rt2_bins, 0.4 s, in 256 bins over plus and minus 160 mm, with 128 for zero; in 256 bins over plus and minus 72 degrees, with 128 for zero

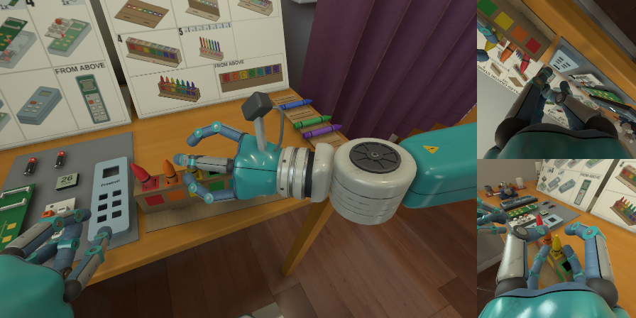R 363 -37 94, 62 75 -20, 45 -56 -70, 36, tips 0 -25 123, 25 0 123, 0 24 123, -24 0 123. L 303 108 74, 81 -20 -56, -54 13 -83, 0, tips 0 -22 111, 18 0 130, 0 -25 130, -17 0 131. Base. Head -20 47. Camera 151 -27 314, 64 -23 -73, -34 -94 0

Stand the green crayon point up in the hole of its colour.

0 122 119 135 128 128 128 182 128 128 128 128 128 128 128 128 128 128 128 128 128 128 128 128 128 128 255 128 128 128 128 128 128 128 128 128 128 128 128 128 128 128 128 128
